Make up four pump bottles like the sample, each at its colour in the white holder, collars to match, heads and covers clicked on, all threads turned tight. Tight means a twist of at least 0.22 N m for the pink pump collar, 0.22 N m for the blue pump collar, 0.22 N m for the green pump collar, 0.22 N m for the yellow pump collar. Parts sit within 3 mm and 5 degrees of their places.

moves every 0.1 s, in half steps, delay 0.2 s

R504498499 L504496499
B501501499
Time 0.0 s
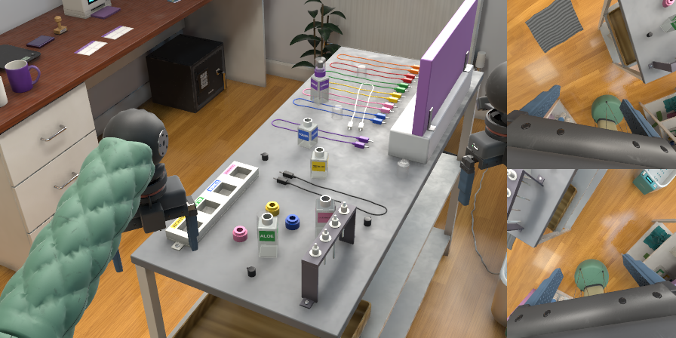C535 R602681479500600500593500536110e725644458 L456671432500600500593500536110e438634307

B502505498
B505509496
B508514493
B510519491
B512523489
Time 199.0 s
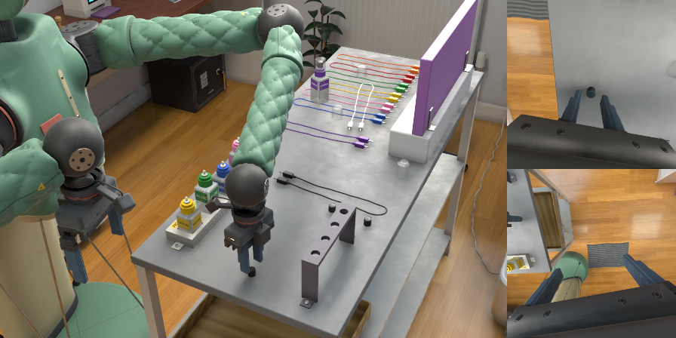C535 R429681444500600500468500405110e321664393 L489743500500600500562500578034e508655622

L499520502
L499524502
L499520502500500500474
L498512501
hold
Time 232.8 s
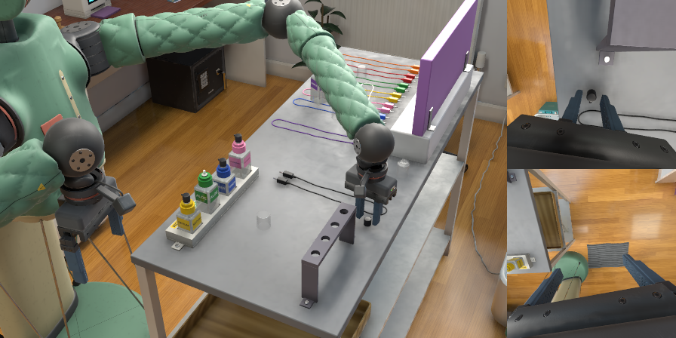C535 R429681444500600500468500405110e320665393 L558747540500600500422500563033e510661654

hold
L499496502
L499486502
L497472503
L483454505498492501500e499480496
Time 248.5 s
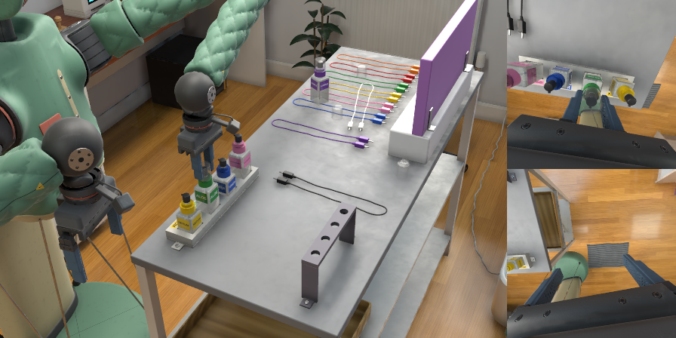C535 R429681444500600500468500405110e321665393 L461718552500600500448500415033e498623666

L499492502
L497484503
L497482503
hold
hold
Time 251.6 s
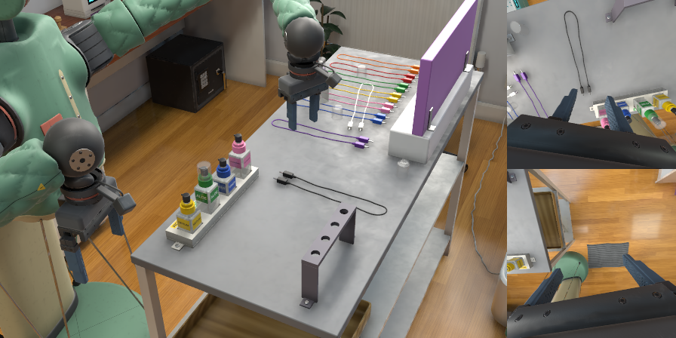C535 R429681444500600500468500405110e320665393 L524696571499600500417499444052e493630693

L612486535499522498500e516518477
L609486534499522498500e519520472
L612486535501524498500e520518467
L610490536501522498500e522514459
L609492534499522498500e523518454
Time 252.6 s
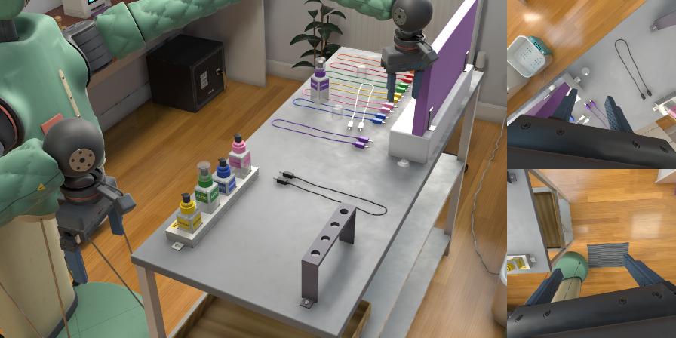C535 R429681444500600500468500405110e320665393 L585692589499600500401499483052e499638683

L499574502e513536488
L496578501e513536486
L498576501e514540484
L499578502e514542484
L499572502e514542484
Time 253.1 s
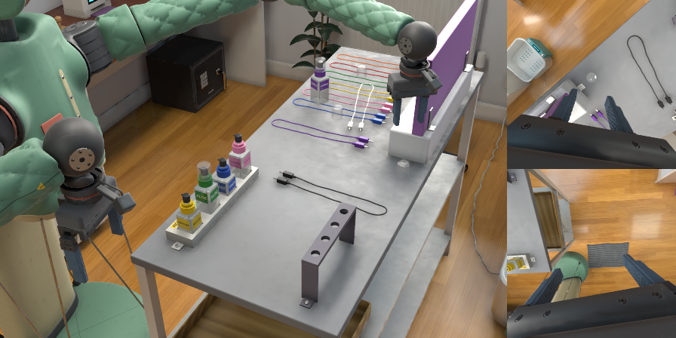C535 R429681444500600500468500405110e320665393 L587712589500600500401500485052e501647683

L497576503e514540482
L499570502
L498552501
L499534502
L499514502
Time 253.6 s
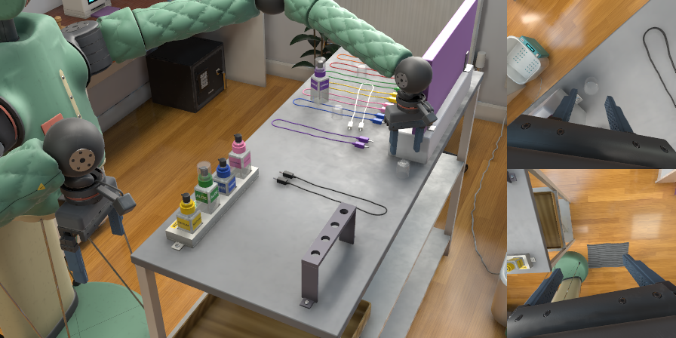C535 R429681444500600500468500405110e320665393 L587733589500600500401500485052e503656683

hold
hold
hold
L499504502
L499514502
L499528502
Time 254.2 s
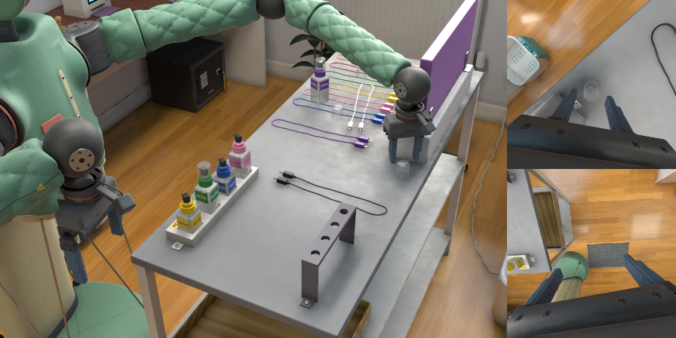C535 R429681444500600500468500405110e320665393 L587738589500600500401500485052e504659683

L499536502
L499530502e509518479
L499518502500500500473
hold
L499498502
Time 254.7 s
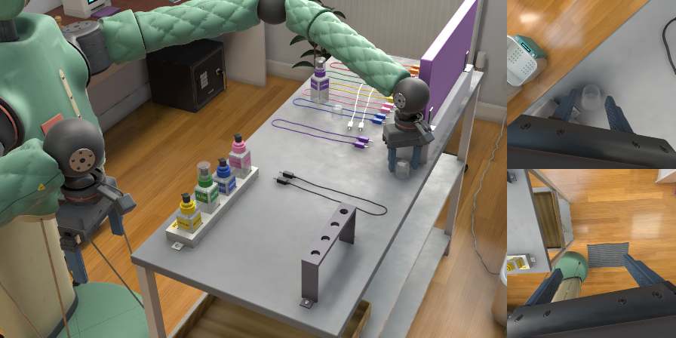C535 R429681444500600500468500405110e320665393 L587746589500600500401500485052e504662682

L499498502
hold
hold
L499496502
L499486502
L499470502
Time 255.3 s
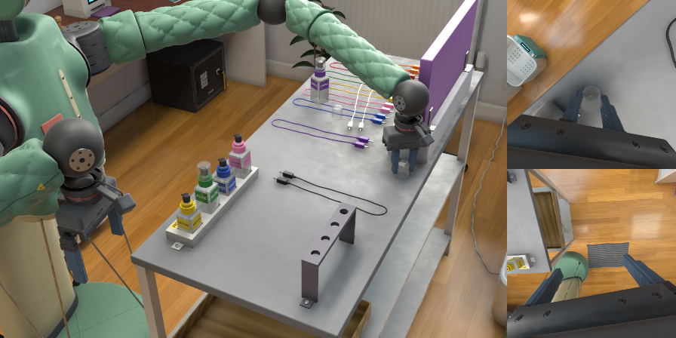C535 R429681444500600500468500405110e320665393 L587747589500600500401500485033e504662682

L499448502
L497430503e501478489
L497422503e501470487
L498422501e500472485
L498422501e500476485
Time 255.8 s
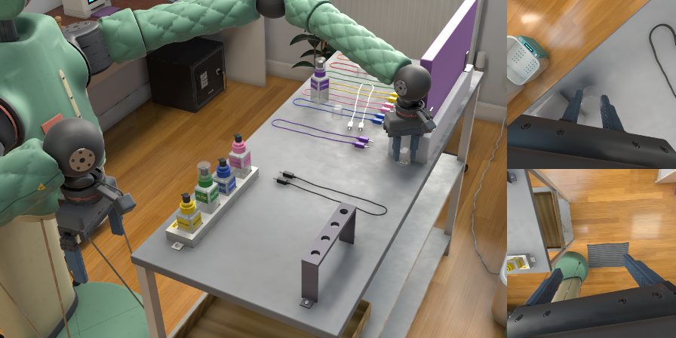C535 R429681444500600500468500405110e320665393 L587734589500600500401500485033e503658683

L499422502e500476485
L499420502e500472484
L499420502
L499420502
L499420502
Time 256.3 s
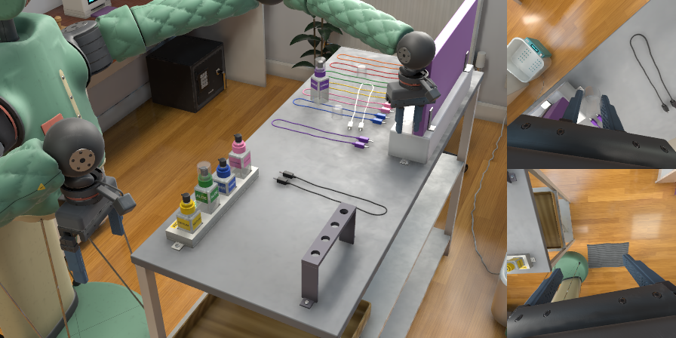C535 R429681444500600500468500405110e320665393 L587713589500600500401500485033e502648683

L499422502e500476479
L492422502e497470482
L459446501e493478504
L423466501e485486529
L399490503e483494542
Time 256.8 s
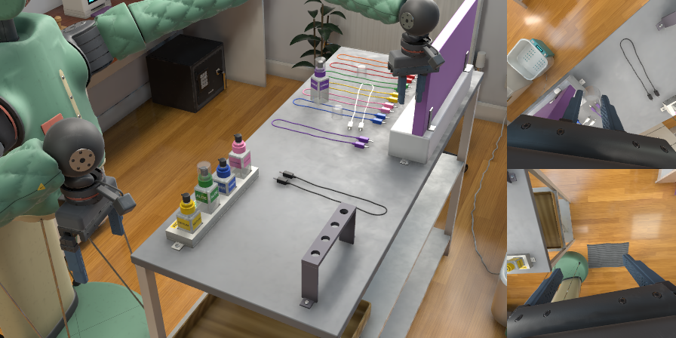C535 R429681444500600500468500405110e320665393 L586693589500600500401500485033e500640683

L387502502e481498545
L384510499e483502542
L385514499e485504535
L381516498e485506535
L382516500e486506531
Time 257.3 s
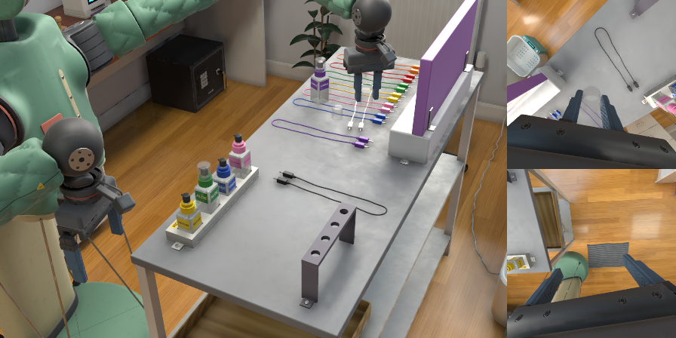C535 R429681444500600500468500405110e320665393 L557692589501600500401501485033e493636697

L384516499e487504527
L384518499e489506522
L382518500e491506519
L385518499e492504517
L387518498e494502510
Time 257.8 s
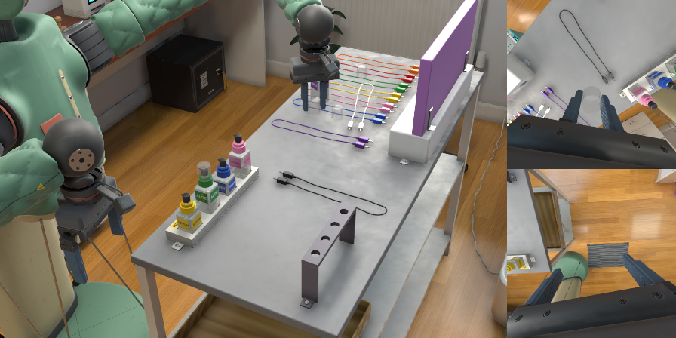C535 R429681444500600500468500405110e320665393 L525697588501600500401501485033e487636708

L392518499e497502505
L398518499e499502502
L411514500e501502498
L423512501e503500495
L438510501
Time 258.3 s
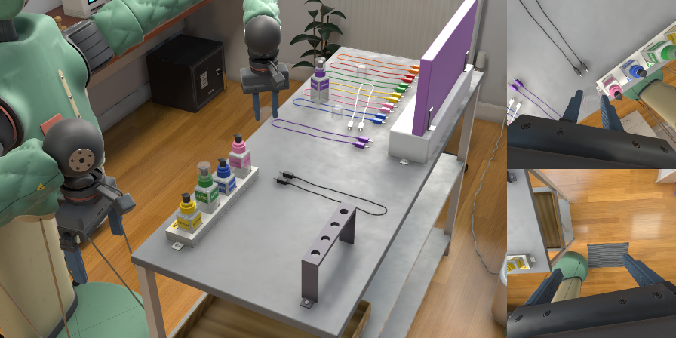C535 R429681444500600500468500405110e320665393 L496702587500600500401500485033e484636713

L449508502
L459506501500500500500
L471504502
L484502502
hold
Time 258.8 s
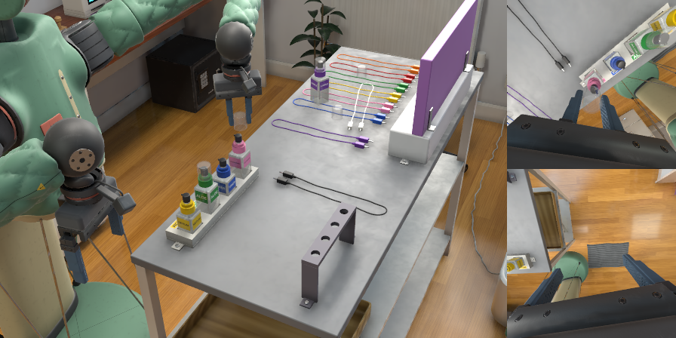C535 R429681444500600500468500405110e320665393 L482705587500600500401500485033e484636713

L497498503
hold
hold
L499510502
L499522504
L499528504
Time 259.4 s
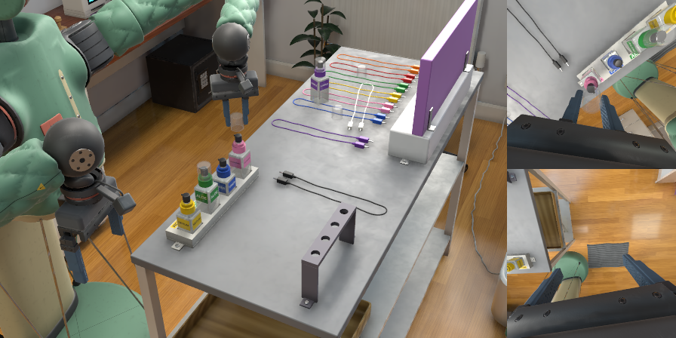C535 R429681444500600500468500405110e320665393 L480705587500600500401500485033e484636713

L499526502e509508493
L499526502
L499528502
L499528502
L499526502
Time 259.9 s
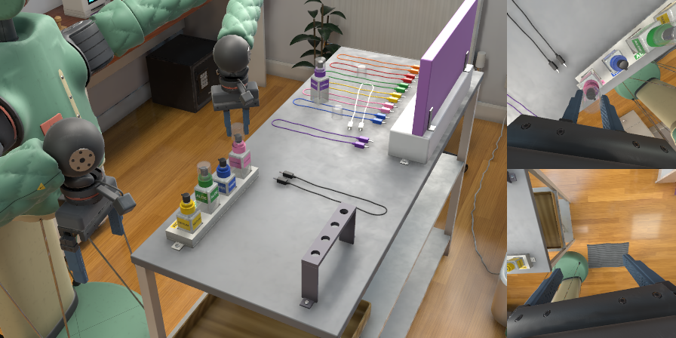C535 R429681444500600500468500405110e320665393 L480713587500600500401500485033e486638712

L499526502
L501534502
L501534504
hold
L501500502502500499500
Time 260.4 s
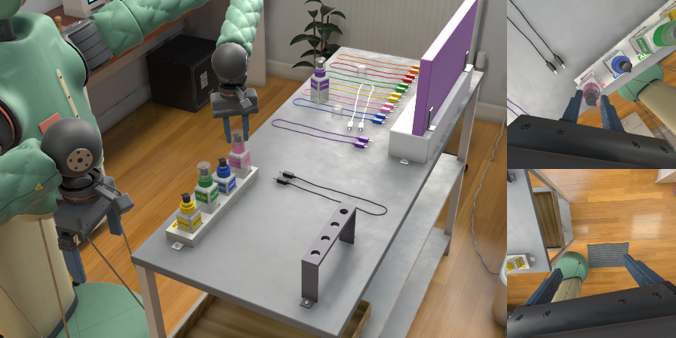C535 R428681444500600500468500405110e320665393 L480717587502600500401502485033e487641711

hold
R496496501
hold
hold
L499488502500500500490
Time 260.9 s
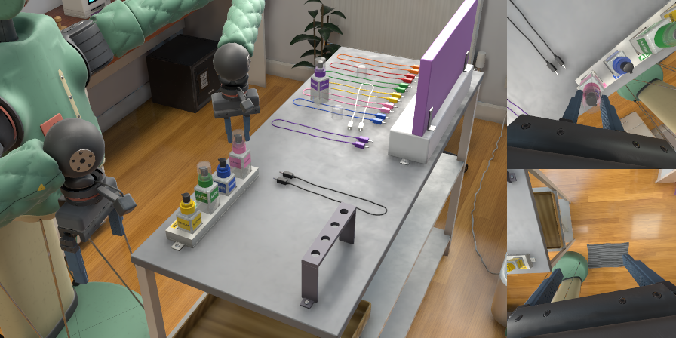C535 R429681444500600500468500405110e320665393 L481717587501600500401501485032e487641711

L499474502
L499456502
L499446502
L497450503e494480502
L497464503e496482501
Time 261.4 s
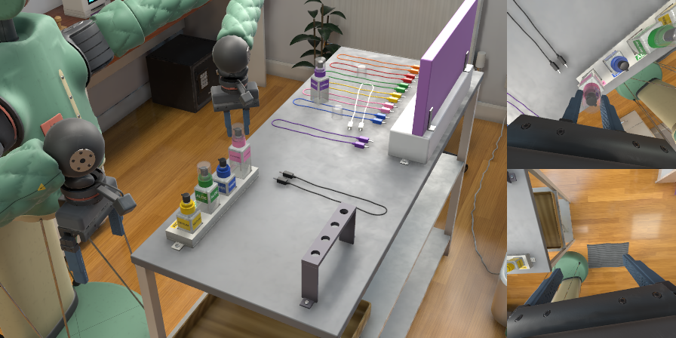C535 R429681444500600500468500405110e320665393 L481711587501600501401501485032e486639712

L499482502
hold
hold
hold
hold
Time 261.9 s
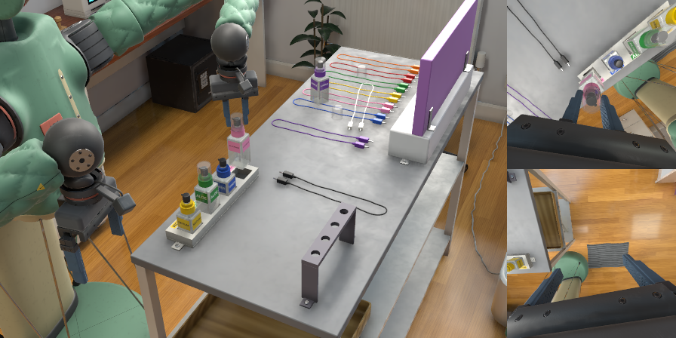C535 R429681444500600500468500405110e320665393 L481705587501600501401502485032e485635712

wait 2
L499506502
L499516502
L499522502
L501524502
L499524502
